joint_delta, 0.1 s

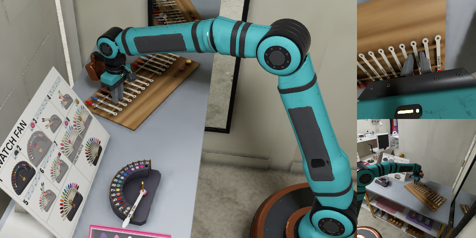R joints 33 23 87 0 70 4, 742 -440 800, 0 0 -100, 61 80 0, 18. Camera 697 738 1729, -11 -74 -66, -99 12 3

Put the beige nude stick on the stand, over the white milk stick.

R500501510500490500500
